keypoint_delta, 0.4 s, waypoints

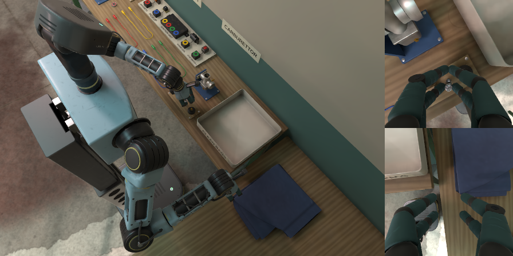R 147 1101 233, 25 96 15, 51 0 -86, 40, tips 19 -28 131, 19 28 131, -19 28 131, -19 -28 131. L -18 1154 659, 33 94 4, 11 0 -99, 0, tips 19 6 131, 19 -7 131, -19 -14 131, -19 13 131. Base. Camera 2074, 0 91 40, 100 0 0

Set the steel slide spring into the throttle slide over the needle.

R500500500498500504502500496t500500500i500501500m500500500r500500500 L503455503t500497499i500505498m500506498r500495498 B500500500
